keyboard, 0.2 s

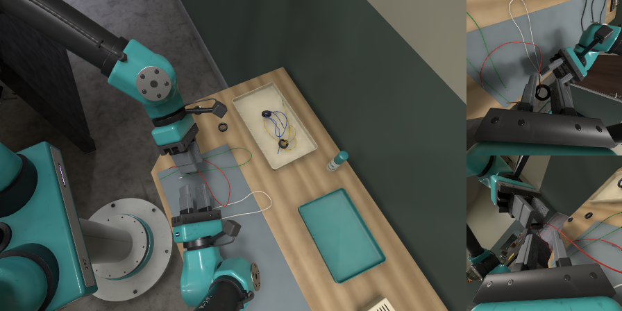R -95 556 138, -17 -10 98, 79 58 20, 28. L -98 520 193, 30 72 -62, -18 -60 -78, 27. Camera 686, -1 93 37, 100 1 0

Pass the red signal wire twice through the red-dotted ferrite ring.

L> x27
